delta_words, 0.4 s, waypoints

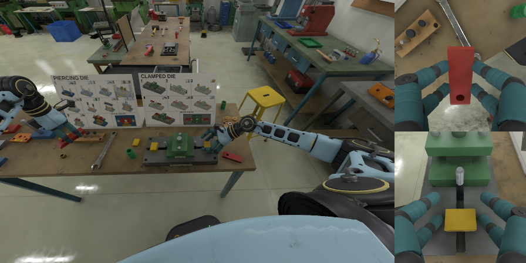R 43 546 347, -77 64 -2, -2 0 100, 53, tips 19 -35 131, 19 34 131, -19 34 131, -19 -34 131. L -518 439 322, 0 100 0, 83 0 -56, 26, tips 19 21 130, 19 -21 131, -19 -21 130, -19 21 130. Base. Camera 624, 0 79 61, 100 0 0

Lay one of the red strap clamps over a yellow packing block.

R right 46 up 22 near 13 tipnear 1 cw 6 tipright 16 close 11t500507499i500491499m500491499r500509499 L right 63 down 8 away 3 ccw 24 close 15t500484495i500527487m500527488r500473488 B500500500
